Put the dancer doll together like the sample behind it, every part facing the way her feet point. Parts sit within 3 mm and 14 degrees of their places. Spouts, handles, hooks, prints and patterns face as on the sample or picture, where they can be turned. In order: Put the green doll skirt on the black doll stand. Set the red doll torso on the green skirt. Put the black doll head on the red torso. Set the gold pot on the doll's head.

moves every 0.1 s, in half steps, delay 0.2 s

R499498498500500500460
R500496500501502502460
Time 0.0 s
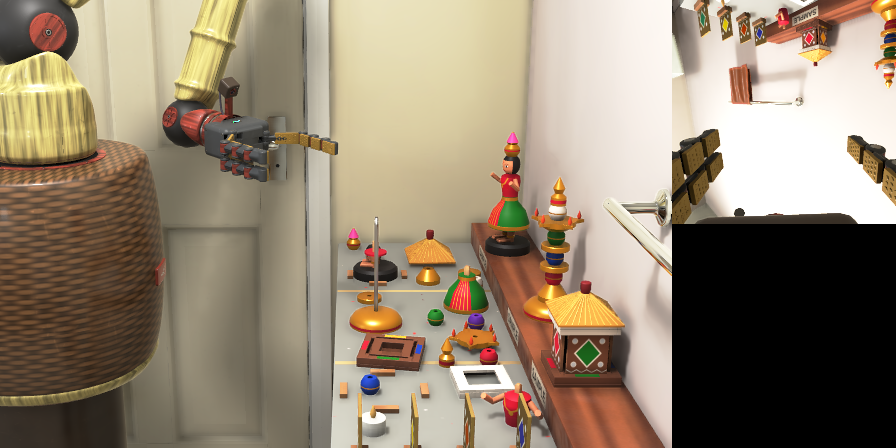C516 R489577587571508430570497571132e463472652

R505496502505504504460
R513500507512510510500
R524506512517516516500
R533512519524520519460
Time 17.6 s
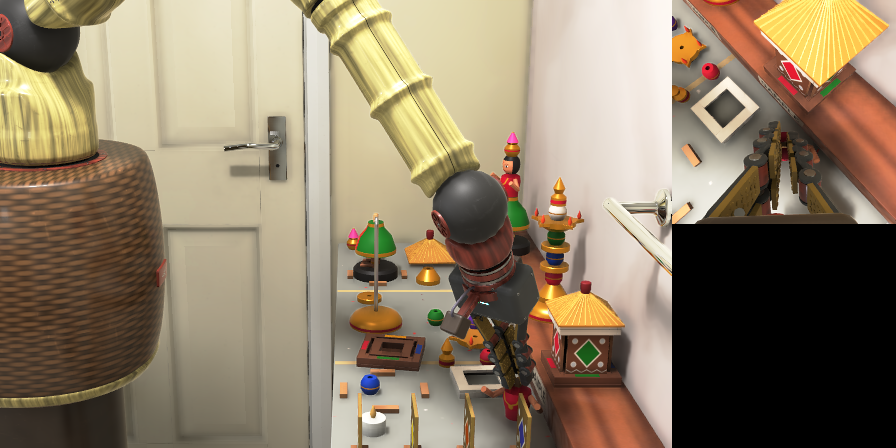C516 R559632524531588537575501434007e477496539

R475448593498520501500
R471456604500520500500
R470462605503520501500
R470466605503520501500
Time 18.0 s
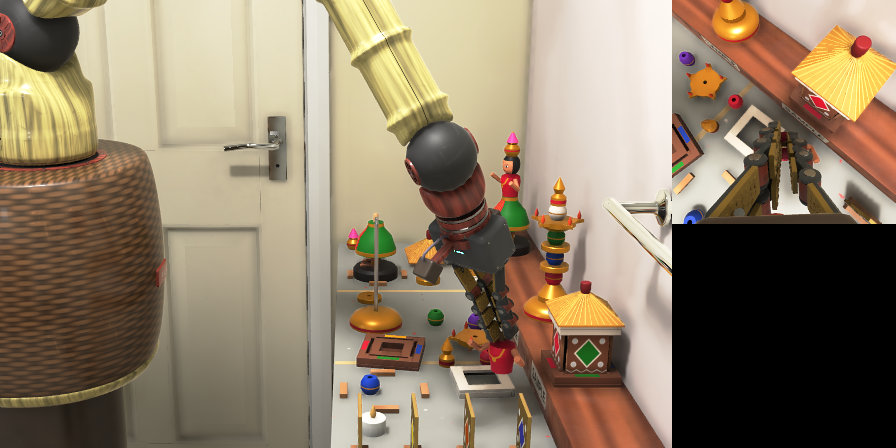C516 R555622540535588531566500425007e474480549

R470468605500520500500
R468472606500520500500
R469472607501520502500
R469474607503520501500
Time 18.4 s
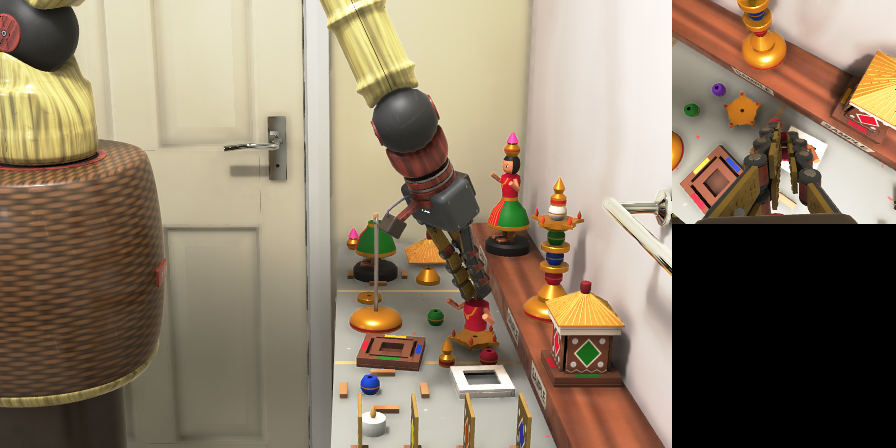C516 R550616561540588526554500416007e470467563

R471474606502520499500
R468476606500520500500
R469476607500520500500
R467480608503520501500
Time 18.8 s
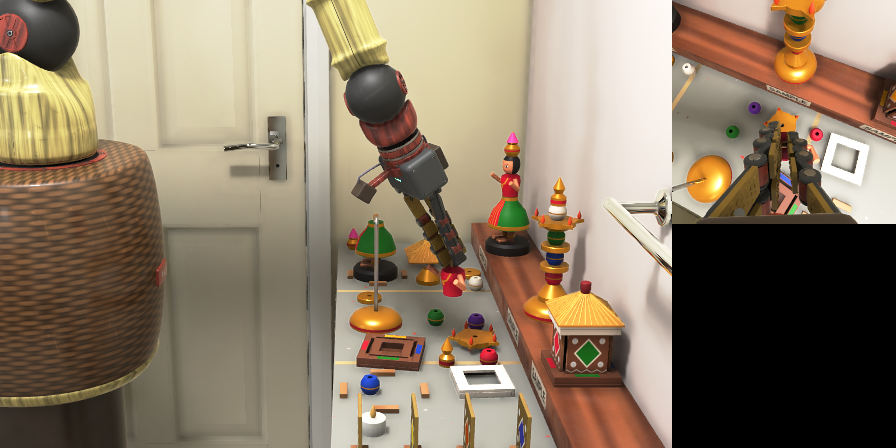C516 R544611582543588520541500409007e465459578

R469480607503520501500
R468480606503520501500
R468480606500520500500
R467480604500520500500
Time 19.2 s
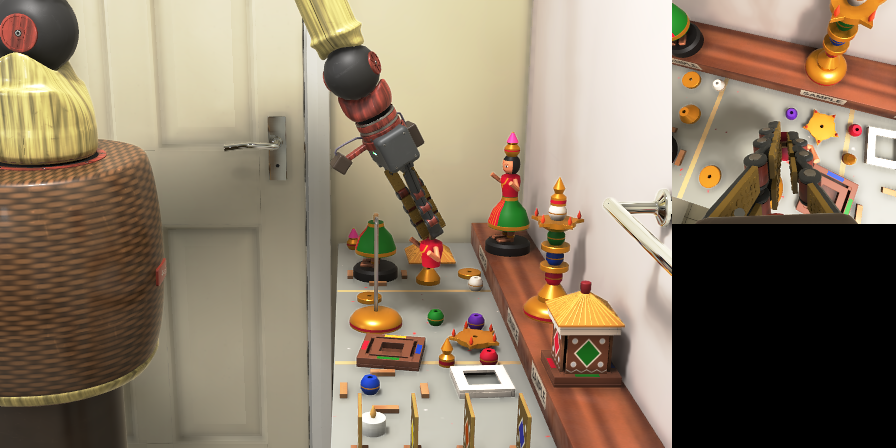C516 R538607605545588513527501404007e456455594

R467480604502520499500
R467482604502520499500
R468482606503520501500
R468484606503520501500
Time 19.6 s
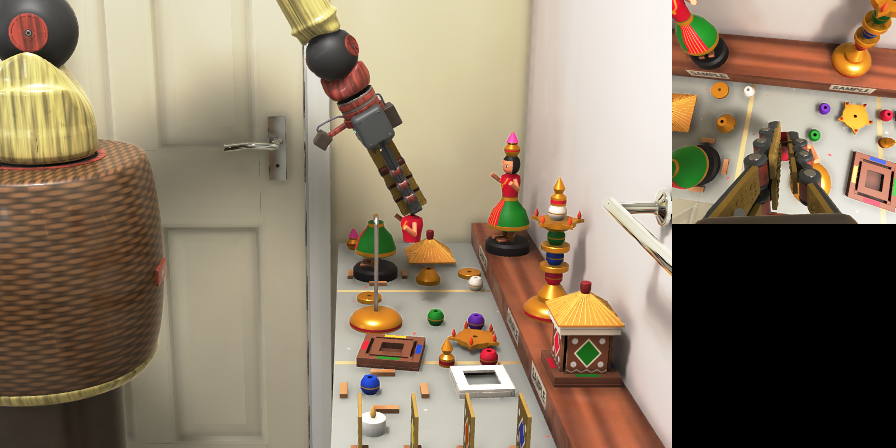C516 R532603626547588506512500401007e441457607

R470486605501520502500e478512548
R467488604500520500500e491510555
R470488605502520499500
R468496594502520499500
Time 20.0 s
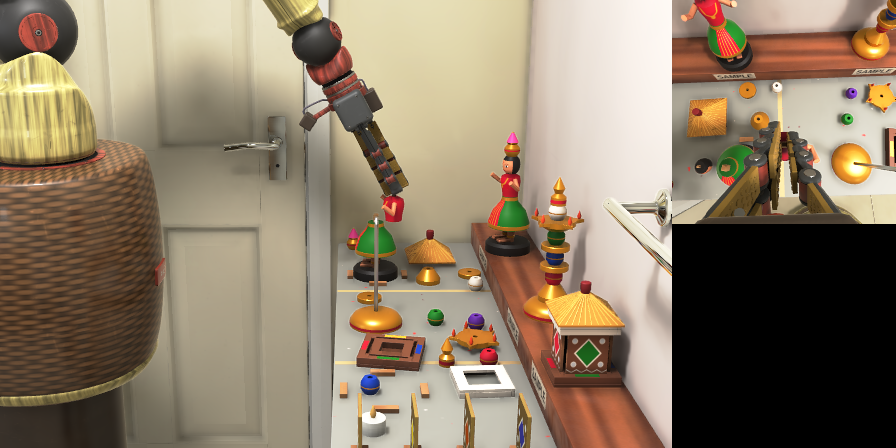C516 R526601648547588499497500400007e430462616

R474498579503518501500
R481504553503514501500
R489508531503508501500
R494506510
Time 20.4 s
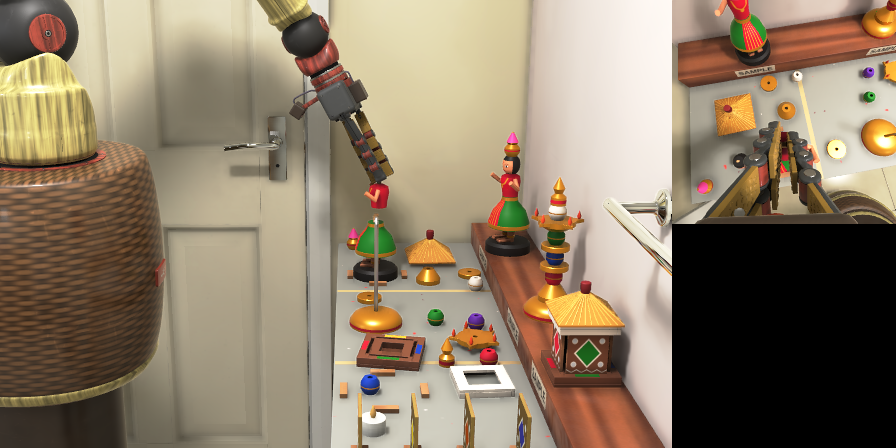C516 R521601667546588492483500401007e429464626

R497500499500500500500
R498496496
hold
hold
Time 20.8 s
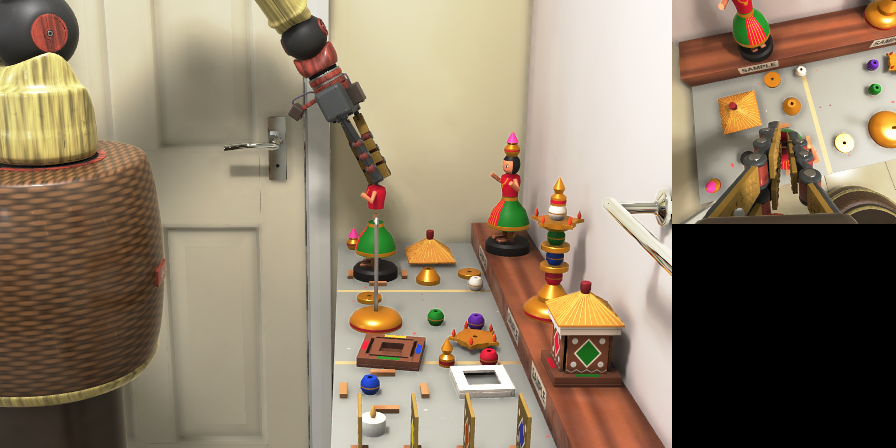C516 R520602669546588491481500402007e429466629

hold
R498496496
R497496495
hold
R498498496
hold
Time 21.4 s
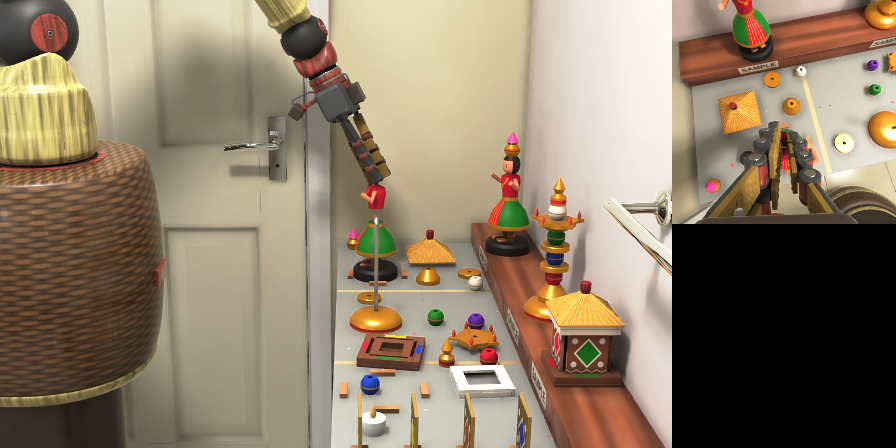C516 R520602669546588491481500402007e429466629

hold
R497502499500502500500
R497506499501504497500
R497510499
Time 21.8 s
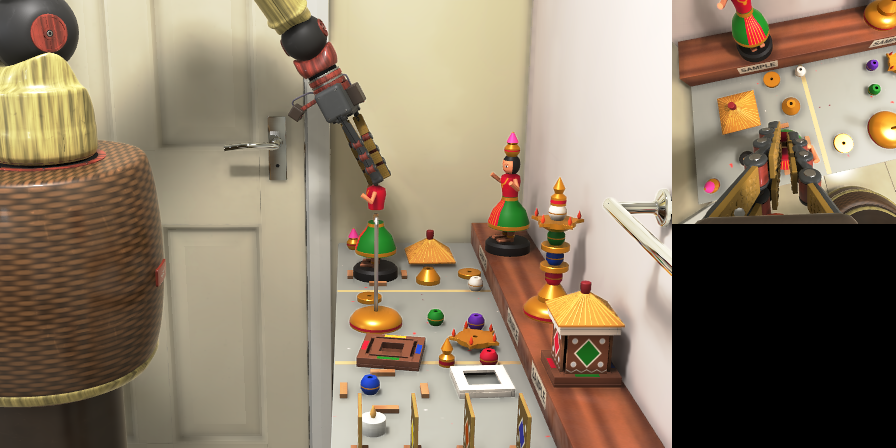C516 R520602669546588491481500402007e430466629

R499508498
R499508498
R498510496
R497514499
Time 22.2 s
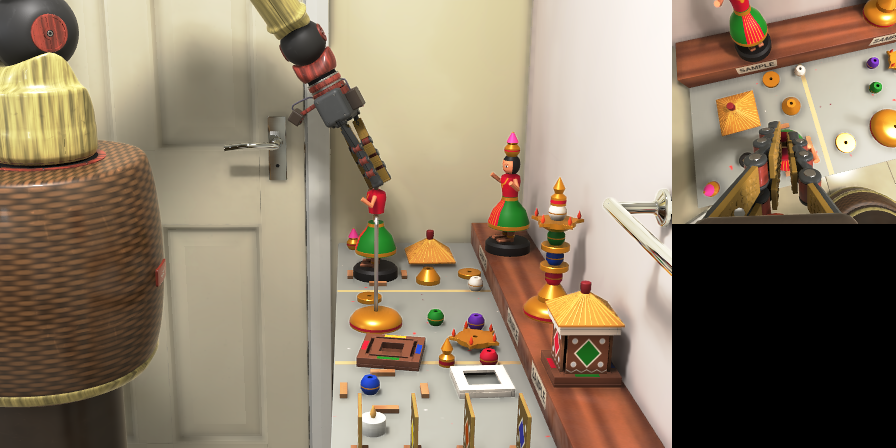C516 R520605669547588491479501402007e430468630

R496518497
R497512499500500500500
hold
hold
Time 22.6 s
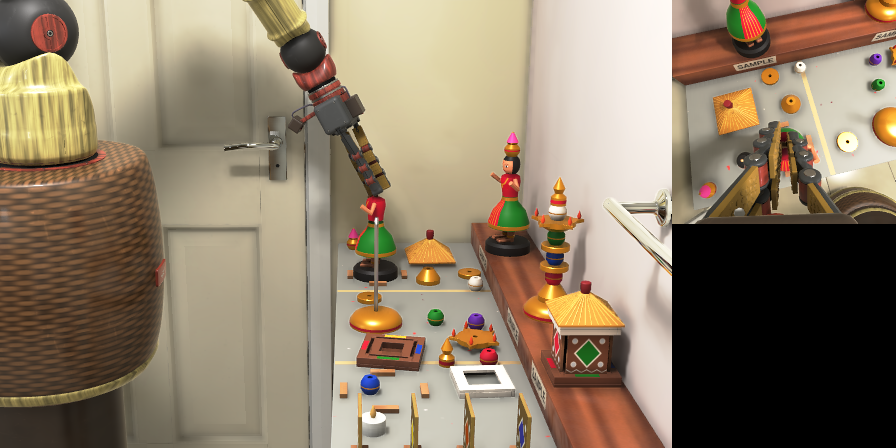C516 R520608669547588491479501402007e431471630

hold
R498498496500500500508
hold
hold
hold
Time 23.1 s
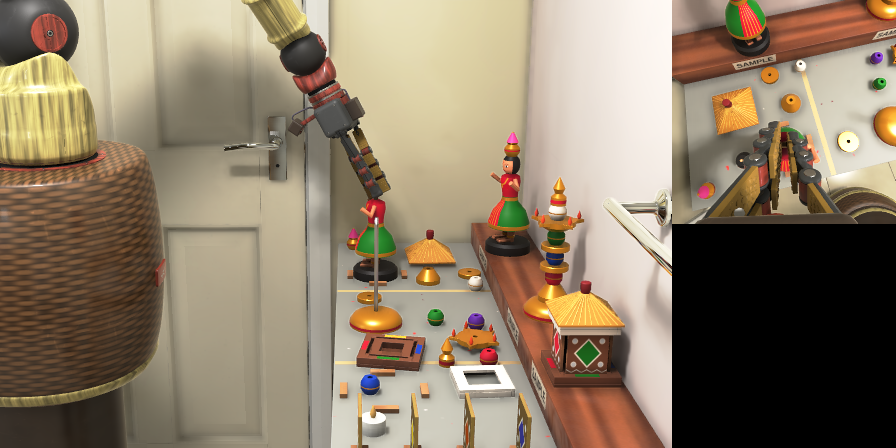C516 R520609669547588491479501402007e431471631

hold
hold
R497490499500500500529
R497480499
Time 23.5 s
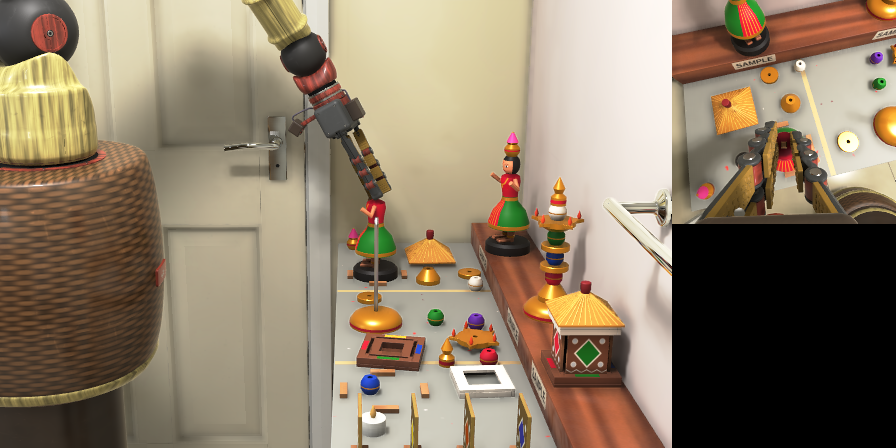C516 R520609669547588490479500402015e431471631

R497464504501504502500
R499446512502512504500
R503440535502520508500
R503450564504530512500
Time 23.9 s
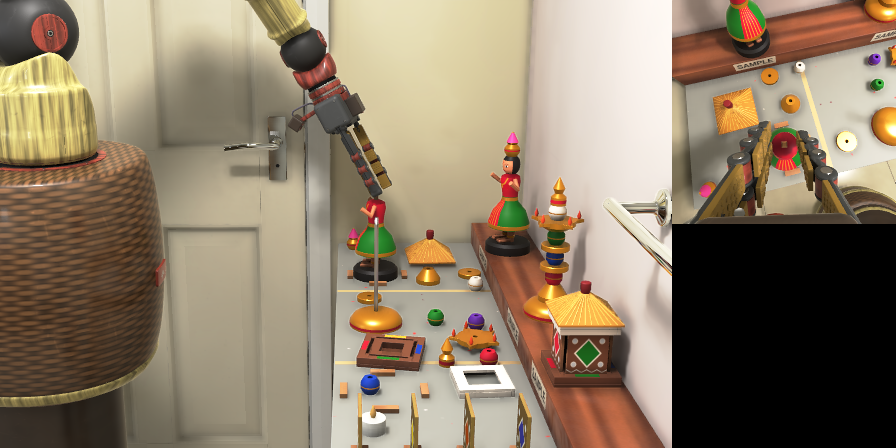C516 R520606669546588490478500402033e430469630

R504480584506534515500
R505516586506536515500
R502554567508536514500
R500582543508536511500
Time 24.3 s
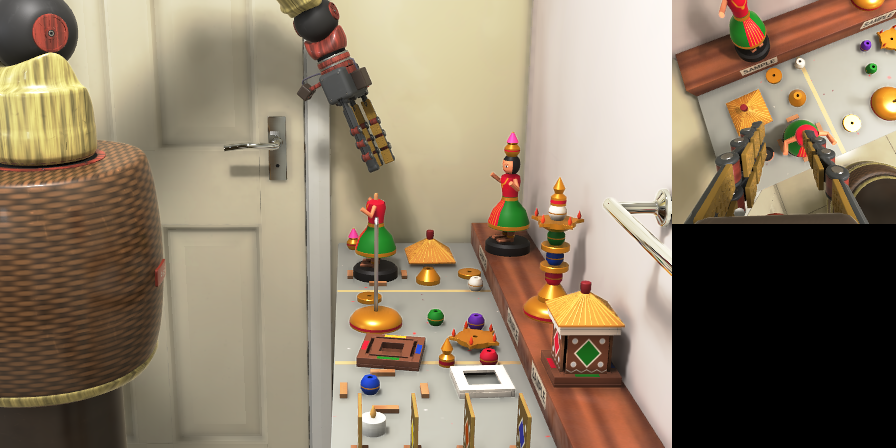C516 R521597681538591485460501408044e434467637

R496598518509532509500
R495606503508526507500
R494596494506516503500
R494574489
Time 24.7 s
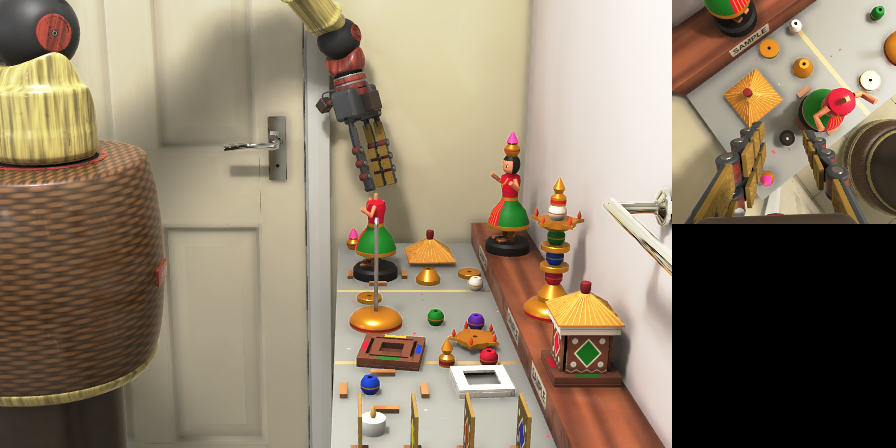C516 R521613691524595481439499421044e445480649

R495544491
R496518493502500499500
hold
hold
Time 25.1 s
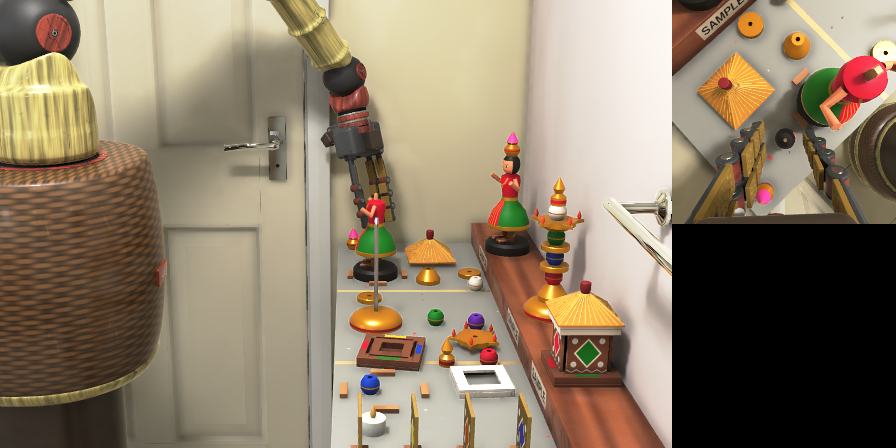C516 R521629690521596481433500426044e449490652

hold
R499510498
R499526498500502500500
R498542496
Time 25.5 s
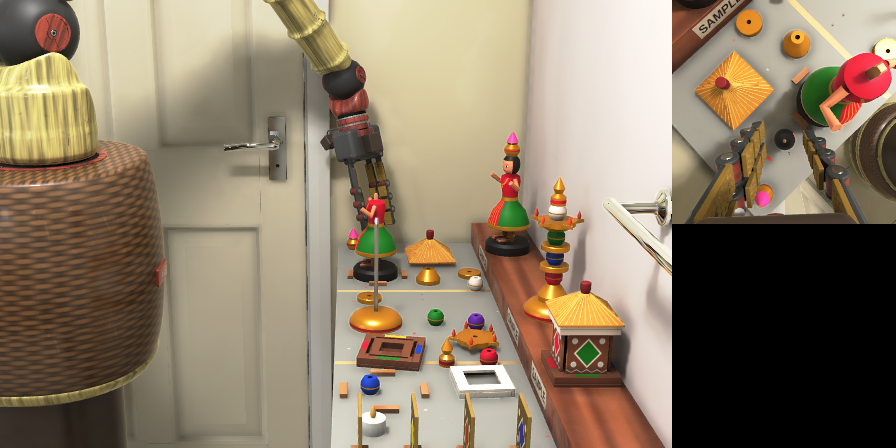C516 R521630690521596482433500426044e449490652

R499548498500502500500
R496546497
R497538499500500500487
R496524497
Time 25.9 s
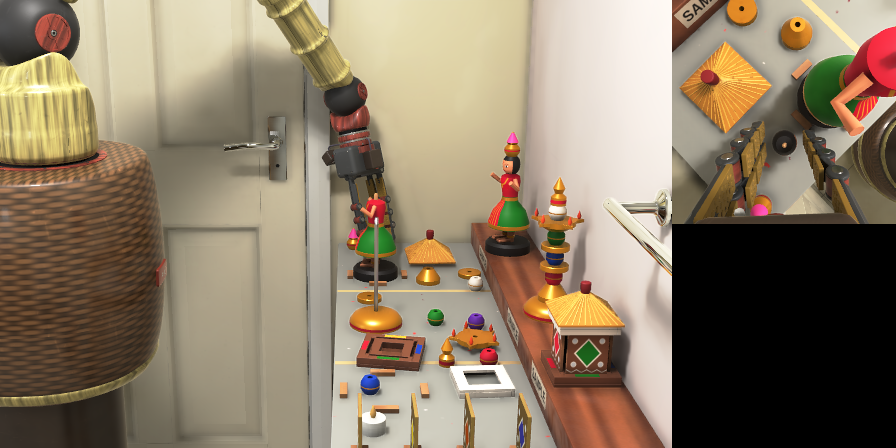C516 R521639690520596481432500427044e452496653

R498514496
R499502498502500499500
hold
hold
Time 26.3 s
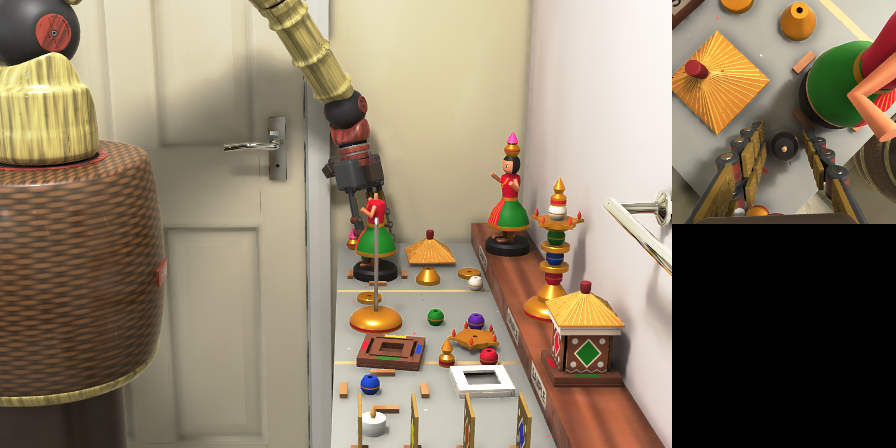C516 R521645690520596481432500427043e453501655

hold
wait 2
R497486499
R497472499
R498444501
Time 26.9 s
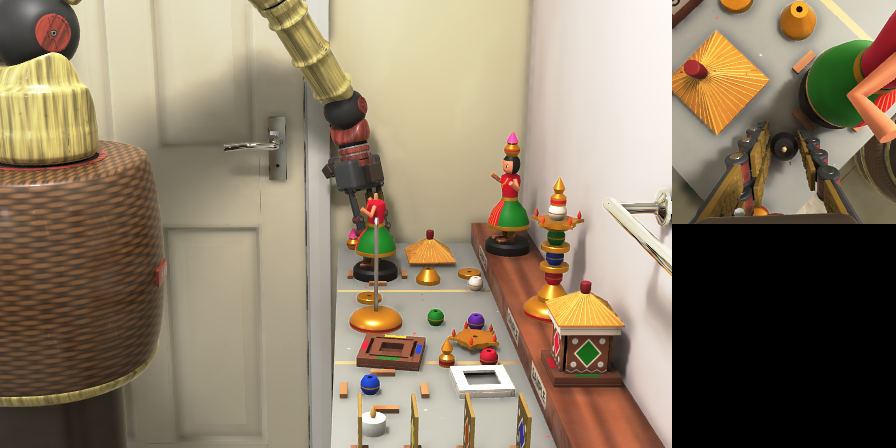C516 R521645690520596481432500427032e453501655

R500422500500502500500
R502400499500506500500
R502390499500510500500
R501382497500518500500
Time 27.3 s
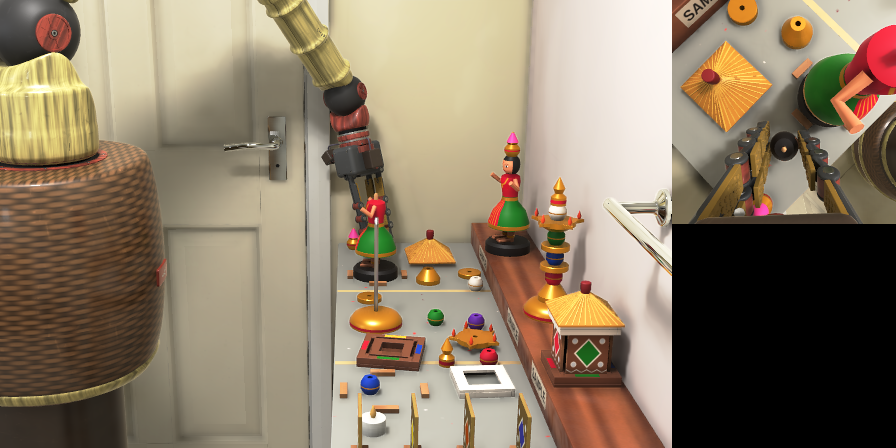C516 R521636690520596481432500427032e451494653

R498382492498526501500
R498388479499532503500
R497402461499534503500
R497426438498532501500
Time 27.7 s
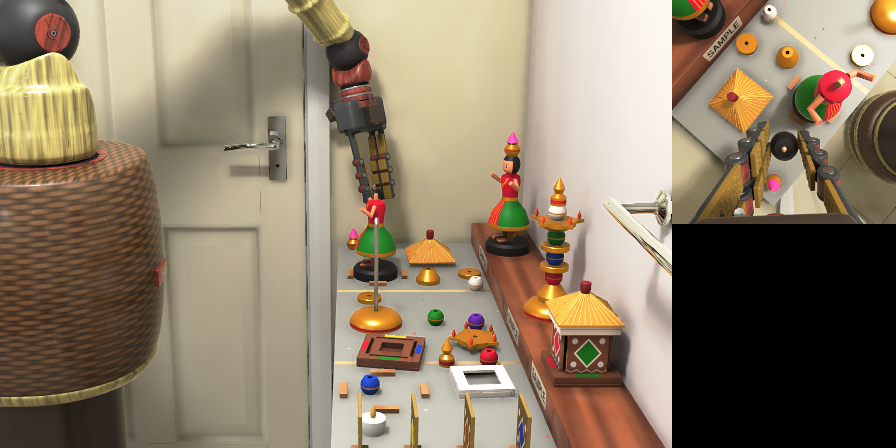C516 R521613690518596479424501435032e447481649

R494452421498528501500
R495484419498524501500
R497506431500518500500
R498518454498512501500
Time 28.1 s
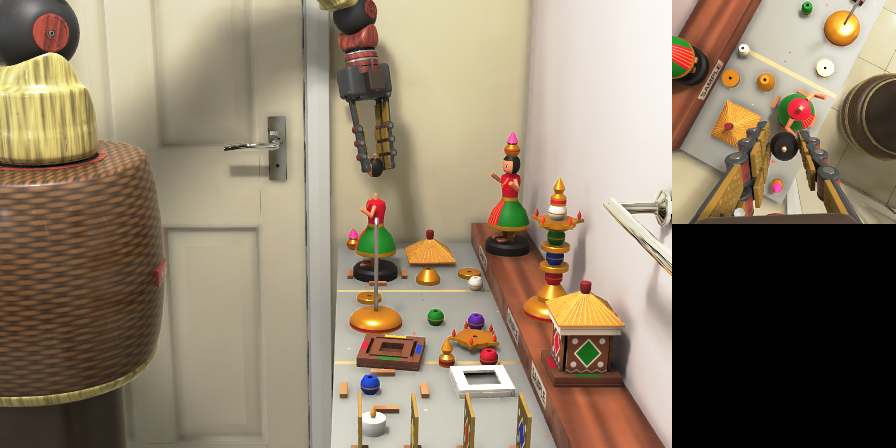C516 R521598679513596476412500453032e444471641

R499514473
R496508488
hold
hold
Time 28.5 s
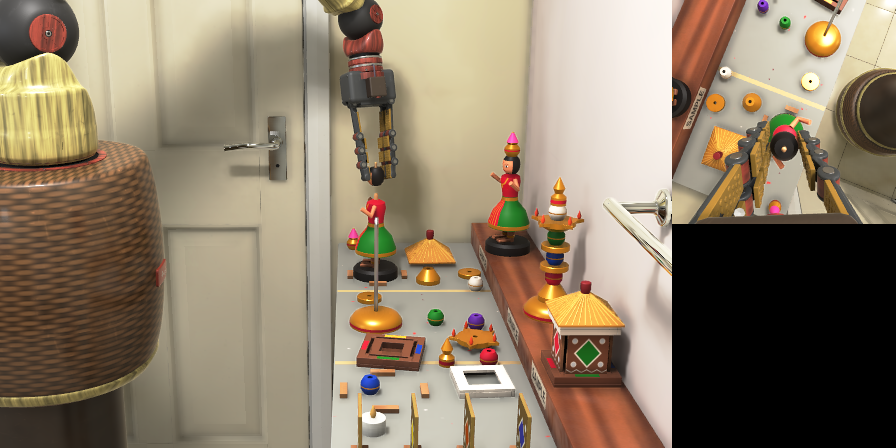C516 R521601669510596474408499462032e445470638

hold
R501502497502500499500
R502506499
R499510498502500499500
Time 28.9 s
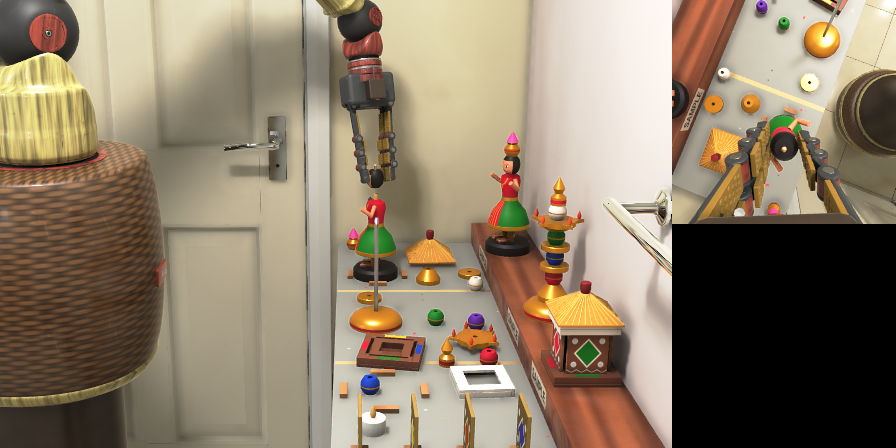C516 R520601668510596474408499462032e445470637

R499508498
R499508498
R499508498
R497512499
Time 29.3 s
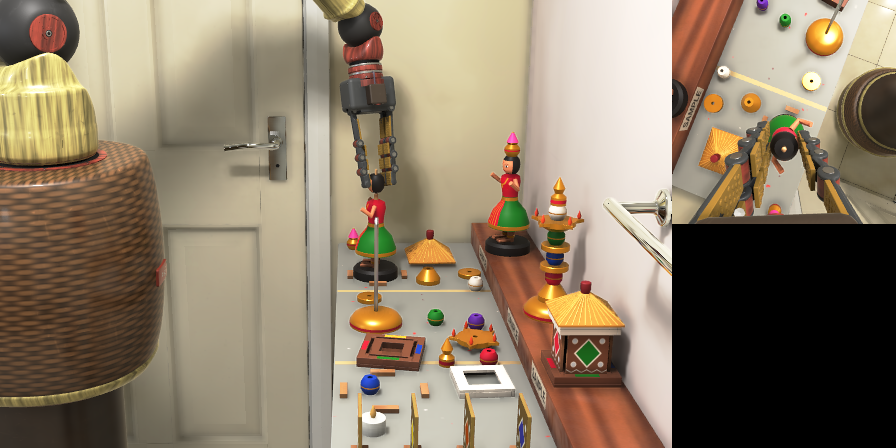C516 R521604668510596475408500462032e446471638

R497514499
R497510499
R498502496
hold
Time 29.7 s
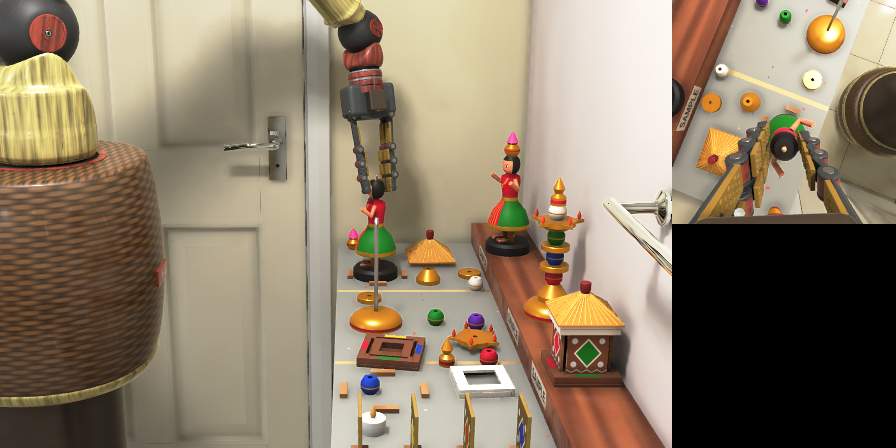C516 R521607669510596475408500462032e447473638

hold
R497496499500500500509
hold
Re499514498
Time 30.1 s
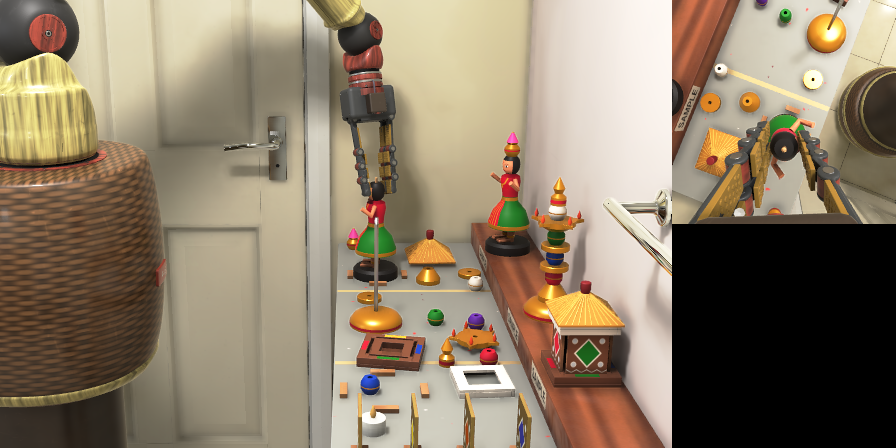C516 R521607668511596475408500462032e447473638

R498496496
hold
hold
hold
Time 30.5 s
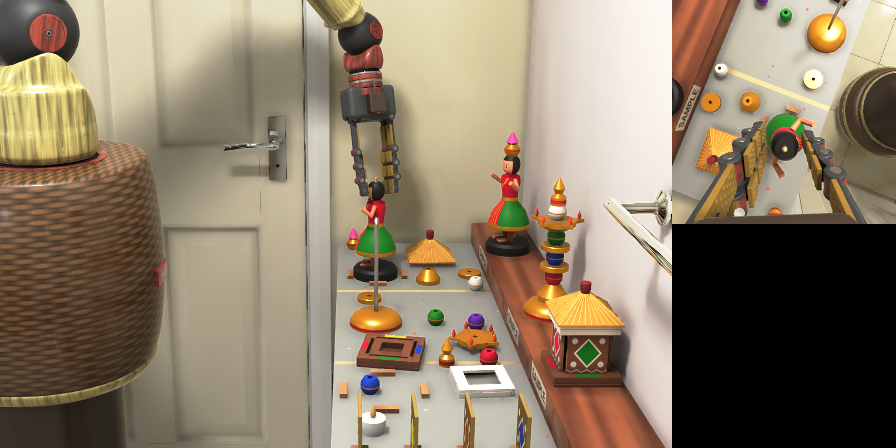C516 R521607669511596475408500462041e447474638

hold
R497492499500500500503
R497486499
R499474498
R498462496
R499452498500496500500
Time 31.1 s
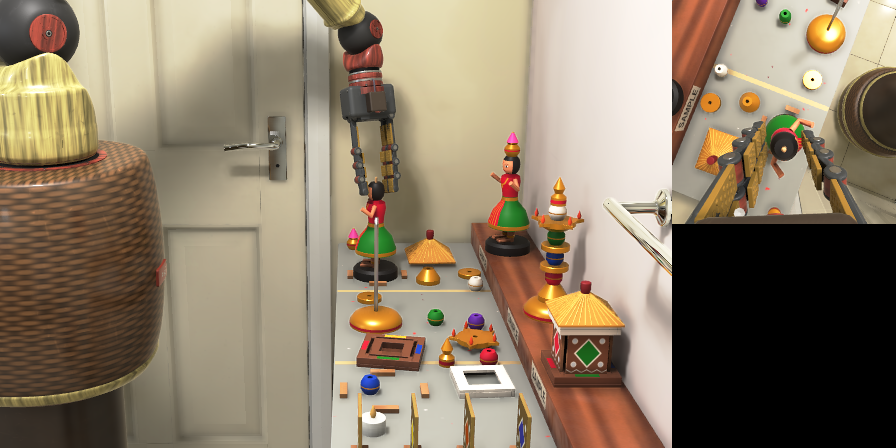C516 R521607669510596475408500462041e446474638

R497448499499488498500
R497450506499478498500
R492454515497470499500
R490474528496464497500
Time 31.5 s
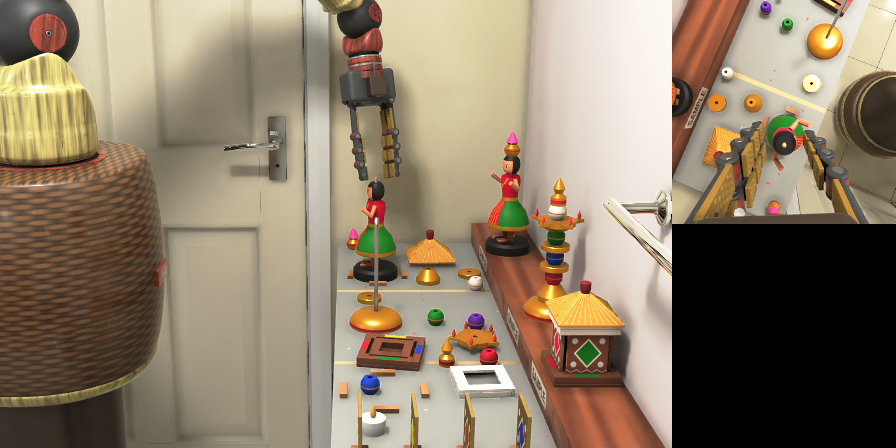C516 R521599668512596475409500458044e443469636

R489494540496462497500
R486514542496462497500
R488520541496462497500
R487524539498462496500
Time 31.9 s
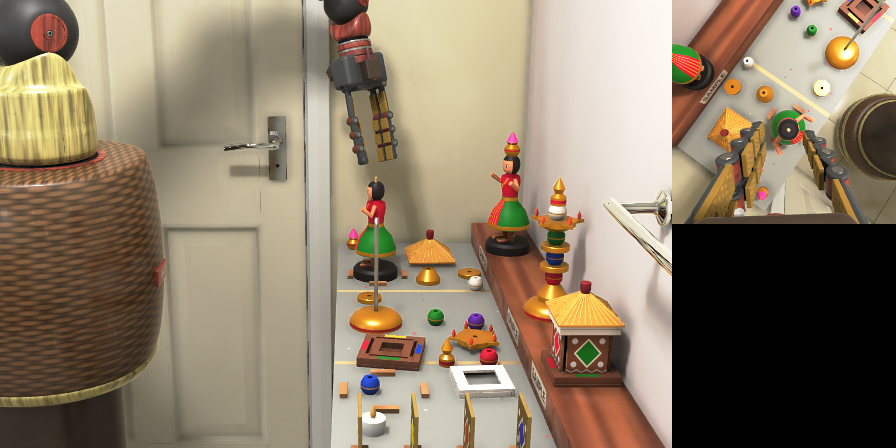C516 R519593674519595477422501438044e439465637

R488524538498462496500
R488526536498462496500
R489528535498462496500
R489530535500462496500
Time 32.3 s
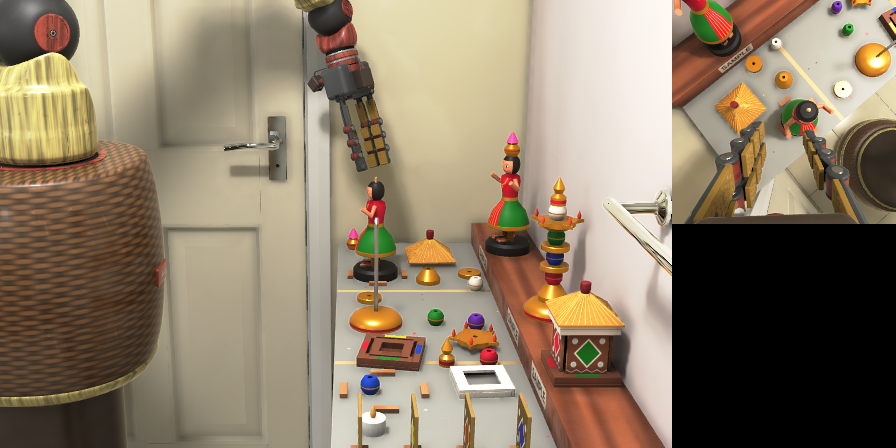C516 R517599683527594481441500419044e437467640

R489530535500462496500
R488530533501462497500
R488530533501462497500
R489530535500462496500
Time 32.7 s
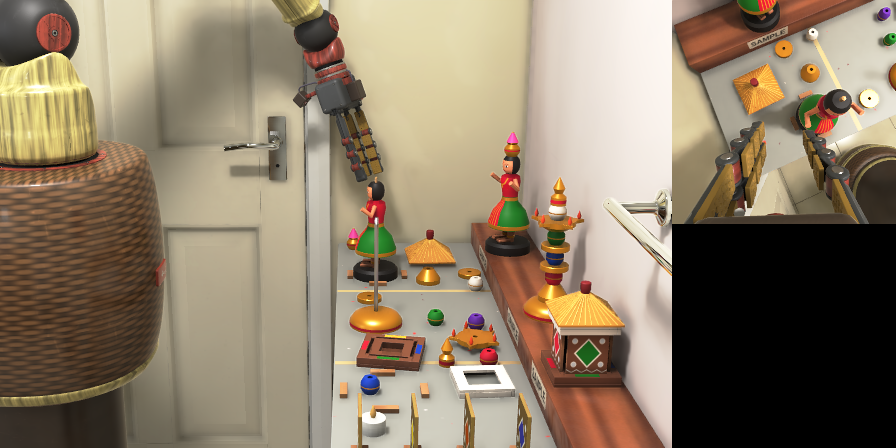C516 R516605690533593487465500406044e436470643

R489530535500462496500
R488532533500462496500
R487534532502462495500
R489534531503462496500
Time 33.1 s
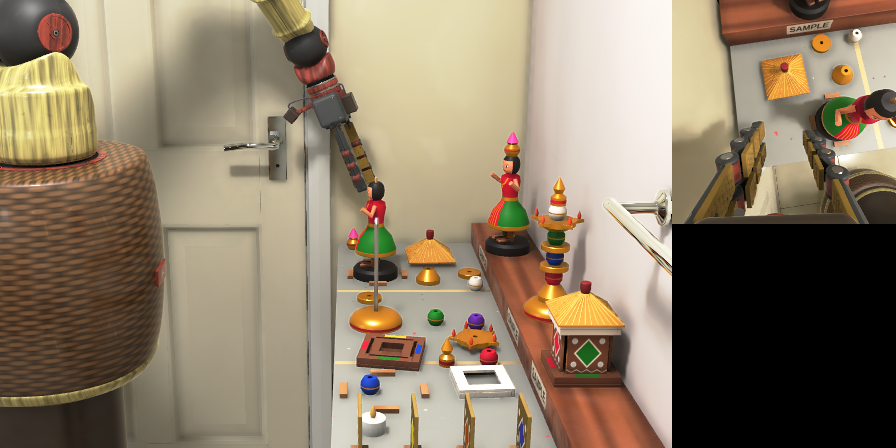C516 R514612698538593497491500400044e436474646

R490532532503462496500
R491534530503462496500
R490536528502462495500
R492532523502462495500
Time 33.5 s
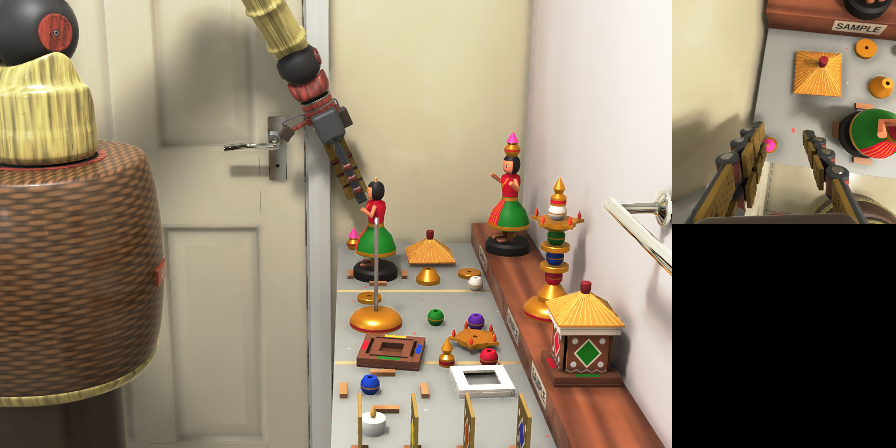C516 R512620705540591507518500402044e437478648

R493530517503466496500
R495520507504474498500
R496512502502482499500
hold
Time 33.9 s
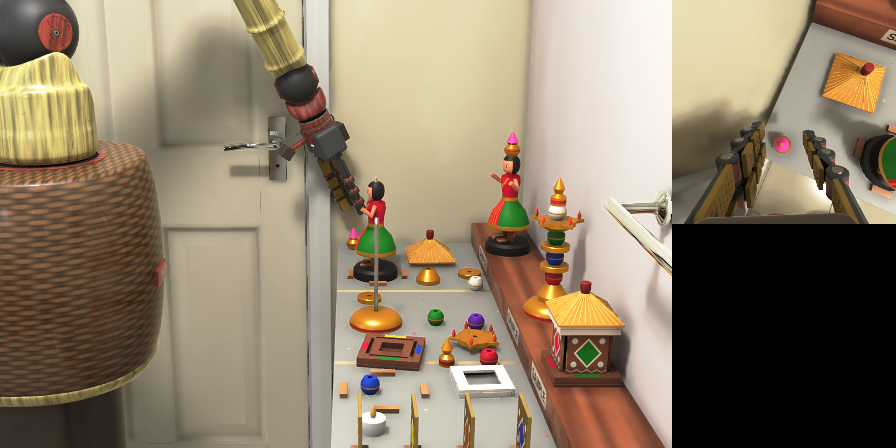C516 R510628710539590518543500410044e438483649

R497500499
R498496501502500499500
hold
hold
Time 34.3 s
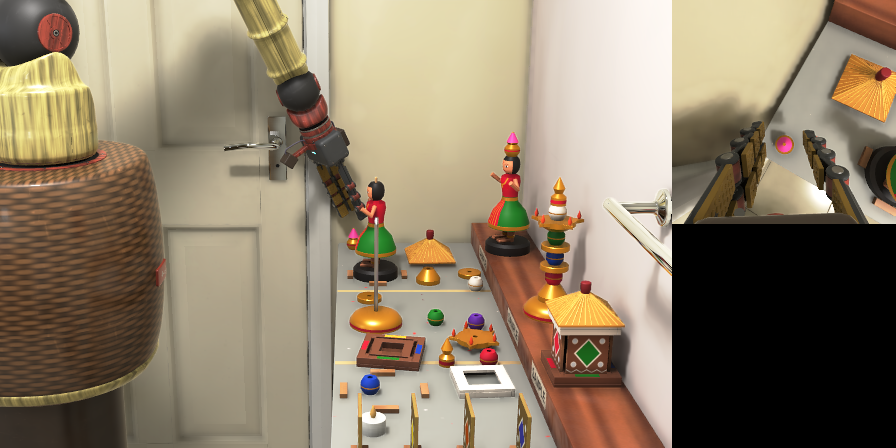C516 R510630711538590522550500413044e440483649

R498510496
R498526496
R497542495
R501546497
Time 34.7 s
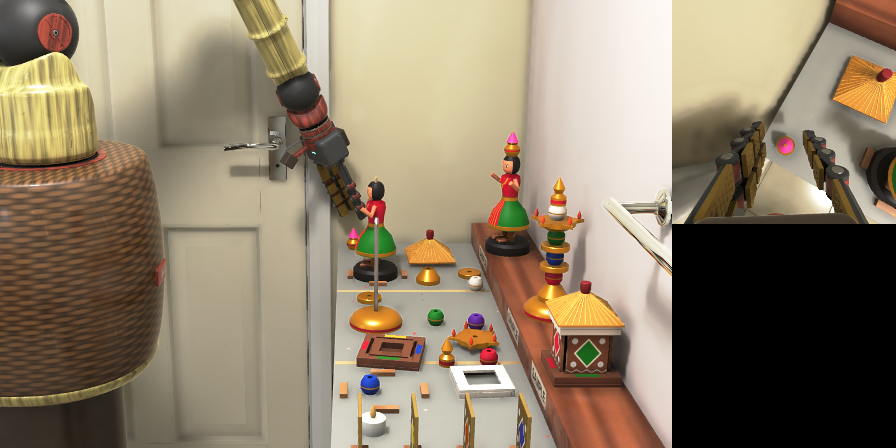C516 R510630711538590523550501413044e440484649

R498548496
R499540498499500498484
R497524499
R496512497502500499500
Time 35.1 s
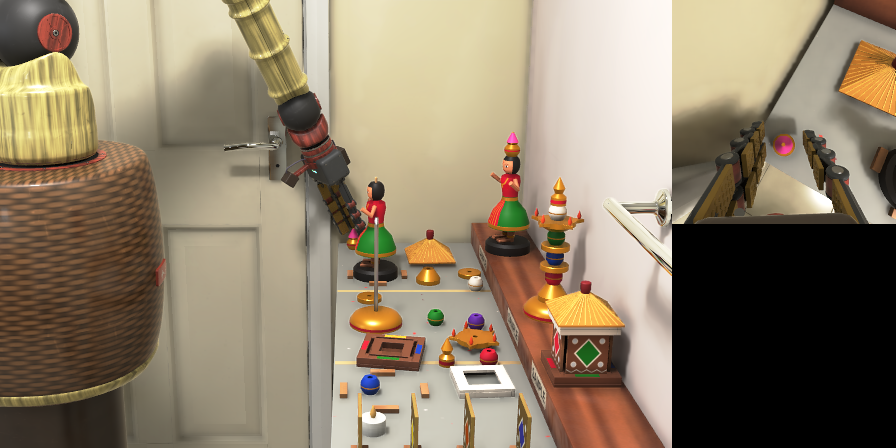C516 R510640711538590522550501413044e441493650

hold
R499498498
hold
hold
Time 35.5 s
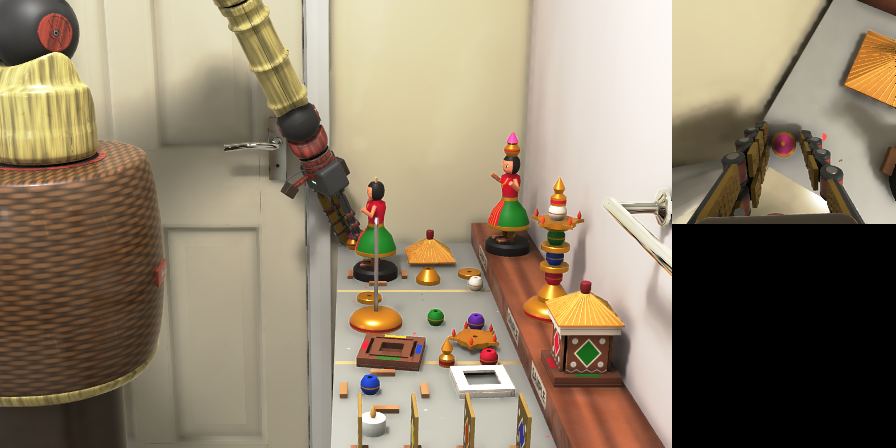C516 R510645711538590523550501413032e440498650

hold
hold
R496486497
R497470495500504500500
R502442490500506500500
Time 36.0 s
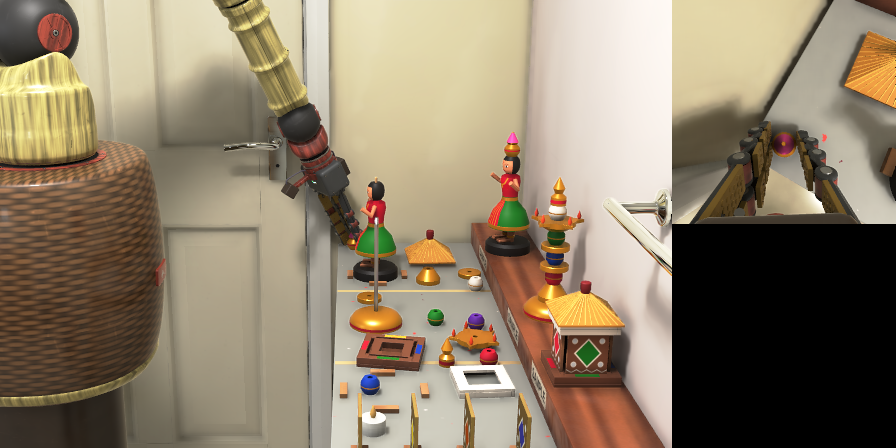C516 R510645711538590523550501413029e440498650

R502424478500508500500
R509406461500510500500
R511402444500512500500
R514400433500512500500
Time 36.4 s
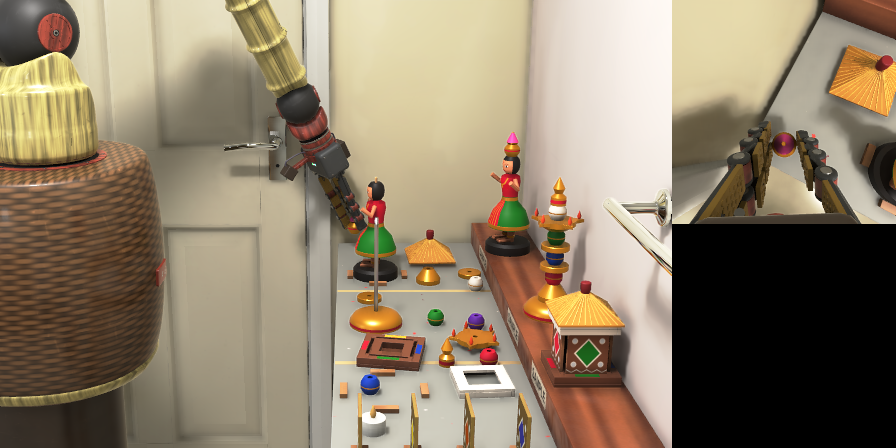C516 R511633708539590521546501411029e439490648

R513406427498510501500
R516410424498510501500
R519412420498512501500
R518414415498512501500
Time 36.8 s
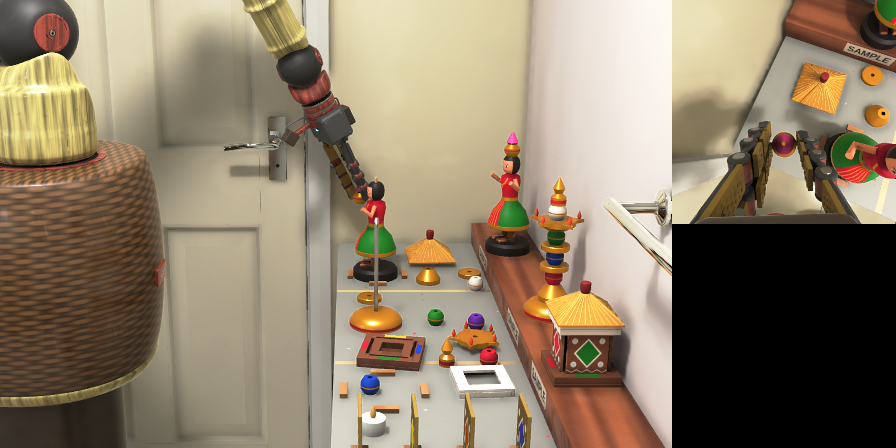C516 R514614695541590518540501408029e436472639

R518418415498512501500
R516430419500510500500
R516444428500510500500
R510470447497508499500
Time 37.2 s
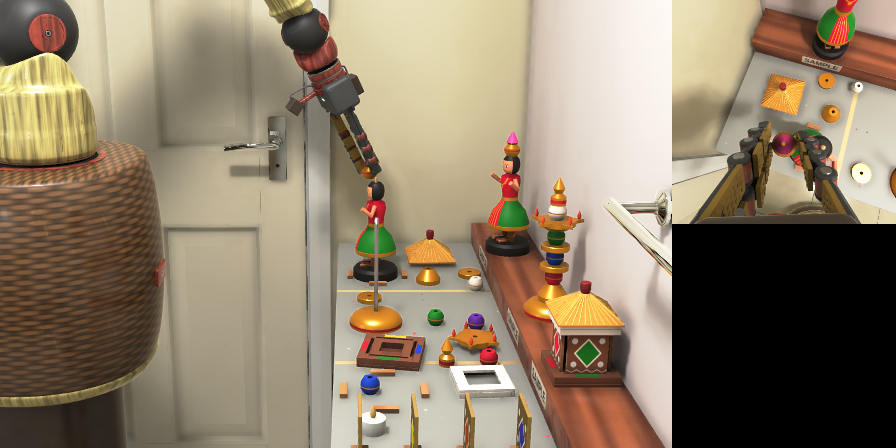C516 R518598678542590515532501405029e433457629

R508492468497506499500
R502504487
R500500496500502500500
hold
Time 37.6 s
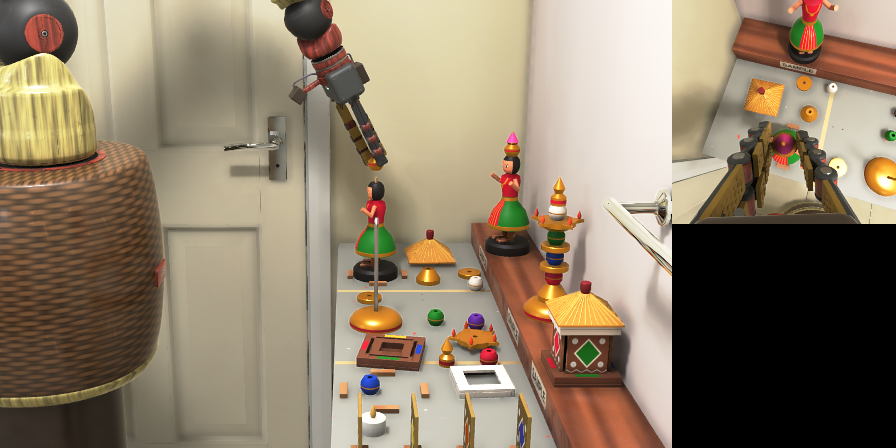C516 R520593669542590513528501404029e432452624

hold
hold
hold
R499504498
R499510498
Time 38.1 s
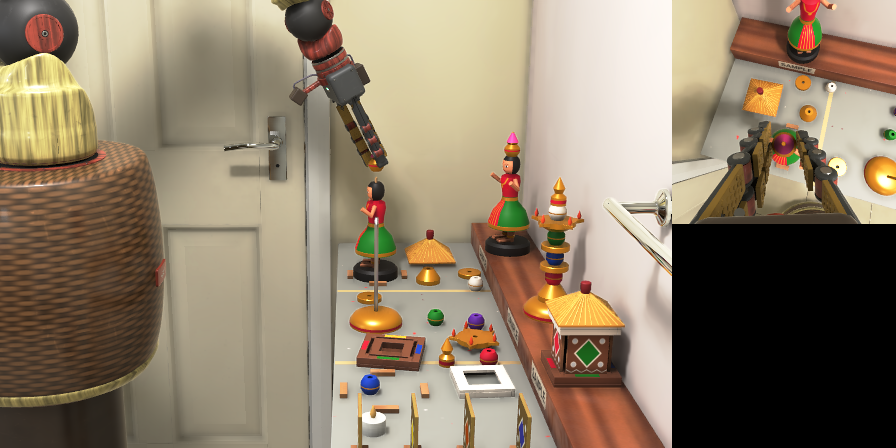C516 R520593669542590513527501404029e432452624

R497512499
R497508499500500500500
R497508499
R499508498
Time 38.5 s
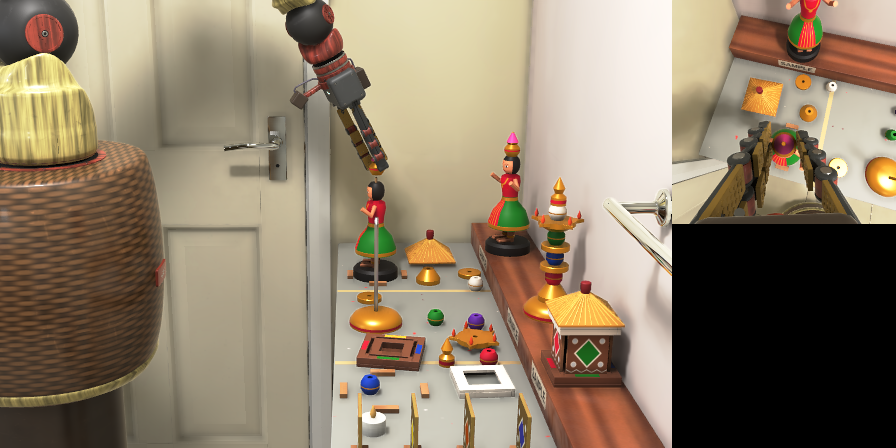C516 R520595669542590513527501404029e432453624

R499510498
R498512496
R496508497
hold
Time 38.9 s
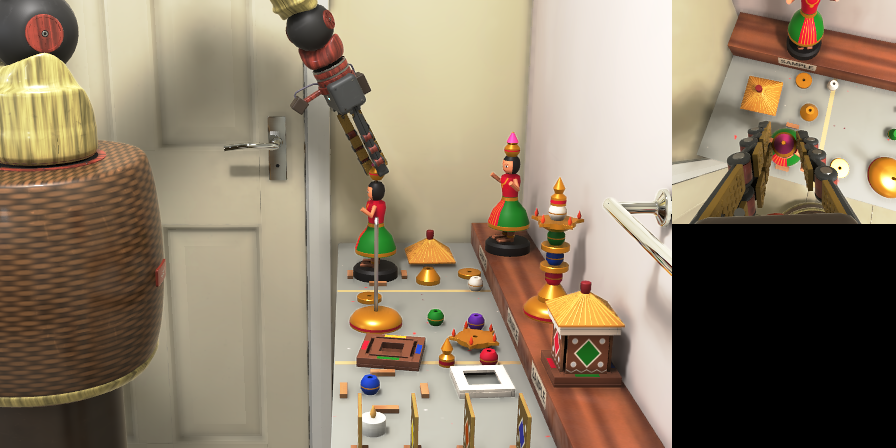C516 R520598669542590513527501404029e433455625

hold
hold
R499498498500500500508
hold
hold
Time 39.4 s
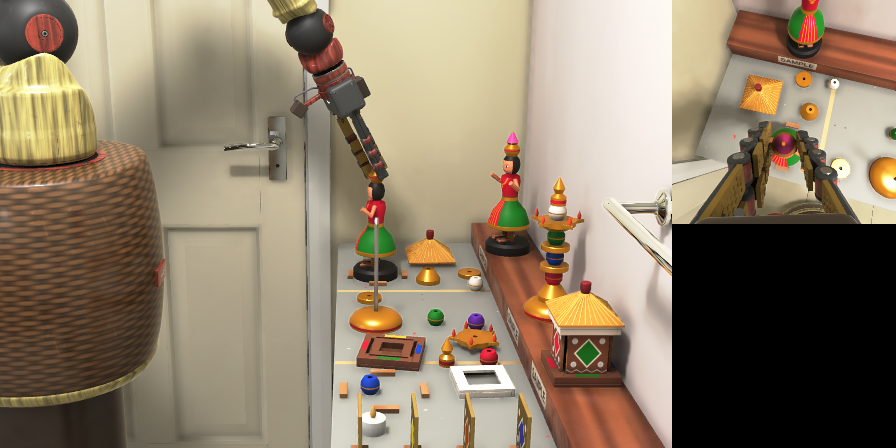C516 R520599669542590513527501404029e433456625

R496498497
hold
hold
hold
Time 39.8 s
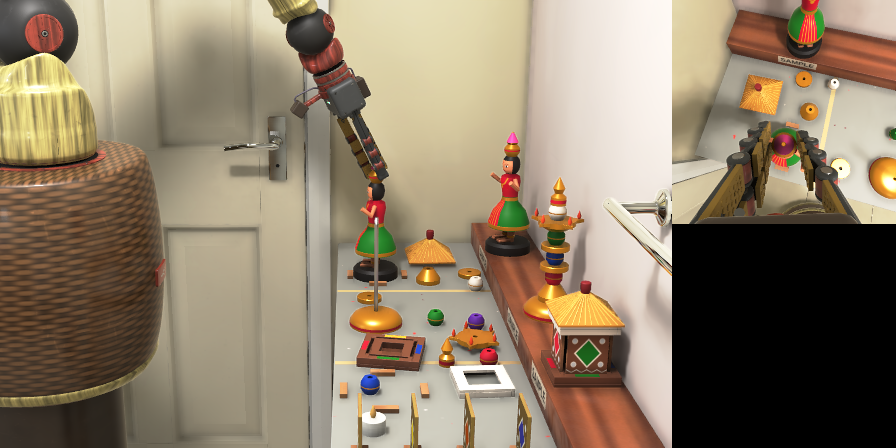C516 R520599669542590512527500404031e433456625

hold
R499490498500500500520
R499478498
R496456497
